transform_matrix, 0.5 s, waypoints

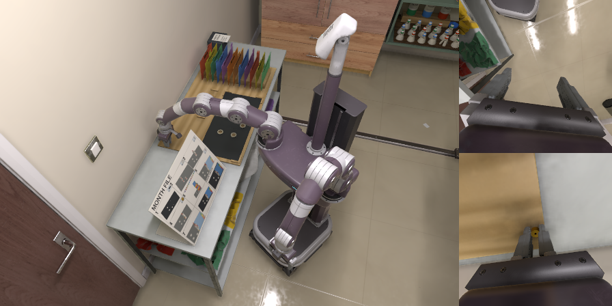R 384 -657 26, 6 -10 -99, 86 51 0, 17. L 403 228 113, 0 0 -100, 0 100 0, 94. Base. Camera 791 480 1482, -34 -47 -81, -75 66 -6
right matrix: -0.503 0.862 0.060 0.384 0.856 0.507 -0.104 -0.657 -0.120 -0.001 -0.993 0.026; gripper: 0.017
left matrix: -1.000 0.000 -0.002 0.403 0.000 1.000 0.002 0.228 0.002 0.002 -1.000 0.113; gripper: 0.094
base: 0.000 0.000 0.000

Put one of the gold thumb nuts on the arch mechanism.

right matrix: -0.520 0.852 0.064 0.322 0.845 0.524 -0.105 -0.634 -0.123 0.000 -0.992 0.077; gripper: 0.000
left matrix: -1.000 0.000 0.000 0.403 0.000 1.000 0.002 0.228 0.000 0.002 -1.000 0.114
